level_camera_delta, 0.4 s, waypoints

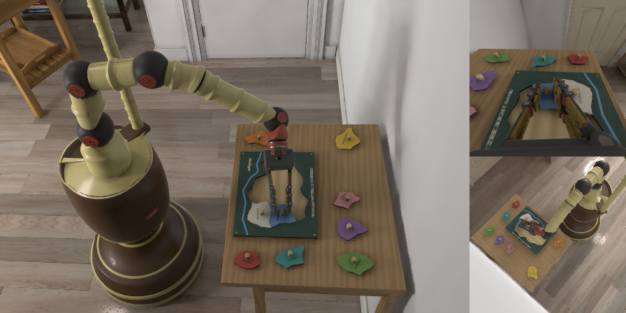R 54 1190 772, 1 56 -83, -100 -1 -2, 28. Camera 1239, -6 77 64, 100 8 0

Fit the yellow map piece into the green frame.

R506472508500498499500
